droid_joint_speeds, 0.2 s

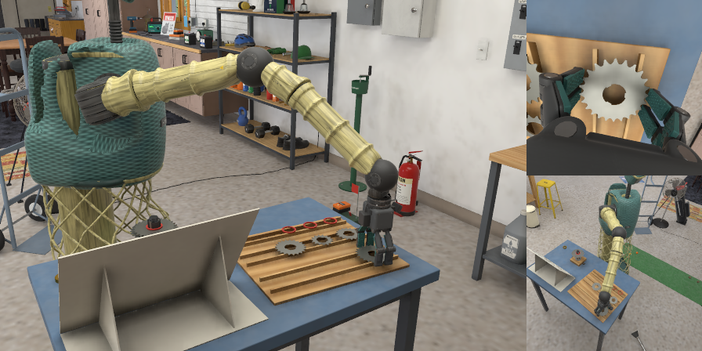R joints 108 3 -28 59 31 -56 127, 936 -468 25, 0 0 -100, 37 -93 0, 97. Torso joints 677. Base. Camera 772 -1744 716, -11 93 -35, 99 12 1

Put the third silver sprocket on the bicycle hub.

[0.25, -0.03, -0.02, 0.26, -0.04, -0.01, -0.11, 0.22, 0.000, 0.000, 0.000, 0.00]
